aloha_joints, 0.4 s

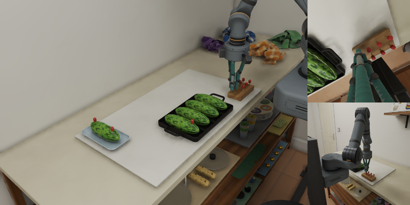R joints 62 -88 28 130 -8 26 9, 393 -13 65, 0 -1 -100, 20 -98 1, 11. Torso joints 808. Base. Camera -146 1034 671, 61 -61 -51, -73 -68 -6
[1.075, -1.534, 0.489, 2.265, -0.133, 0.447, 0.160, 0.08, 0.808, 0.000, 0.000, 0.000]

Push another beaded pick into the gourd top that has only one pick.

[1.052, -1.510, 0.399, 2.261, -0.159, 0.556, 0.127, 0.05, 0.808, 0.000, 0.000, 0.000]
